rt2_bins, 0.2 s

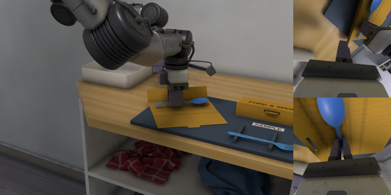R 469 -94 35, 0 0 -100, -16 -99 0, 10. L 461 33 94, -7 -42 -91, -15 -89 42, 0. Base. Camera 112 -954 421, 28 88 -38, 95 -30 0

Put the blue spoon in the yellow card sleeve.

0 128 128 123 128 128 128 231 128 128 128 128 128 128 255 128 128 128
